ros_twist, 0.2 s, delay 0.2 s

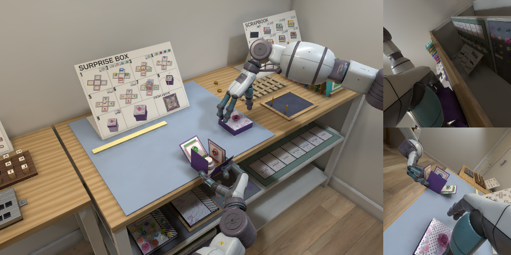R 842 -303 899, 0 0 -100, 8 100 0, 118, tips 22 -11 153, 30 127 154, 6 127 154. L 704 -55 851, 100 -5 1, 5 100 -1, 58, tips 21 -4 153, 21 -111 155, 8 -55 91. Base. Camera 232 449 1548, 61 -51 -61, -64 -77 0

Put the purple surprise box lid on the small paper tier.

right_twist: {linear: {x: 0.003, y: -0.004, z: -0.045}, angular: {x: 0.00, y: 0.00, z: 0.00}}
right_gripper: {position: 0.118}
right_thumb: {thumb_x: 0.000, thumb_y: 0.000, thumb_z: 0.000}
right_index: {index_x: 0.000, index_y: 0.000, index_z: 0.000}
right_middle: {middle_x: 0.000, middle_y: 0.000, middle_z: 0.000}
left_twist: {linear: {x: 0.000, y: 0.000, z: 0.000}, angular: {x: 0.00, y: 0.00, z: 0.00}}
left_gripper: {position: 0.055}
left_thumb: {thumb_x: 0.000, thumb_y: 0.000, thumb_z: 0.000}
left_index: {index_x: 0.000, index_y: 0.000, index_z: 0.000}
left_middle: {middle_x: 0.000, middle_y: 0.000, middle_z: 0.000}
cmd_vel: {linear: {x: 0.000, y: 0.000}, angular: {z: 0.00}}
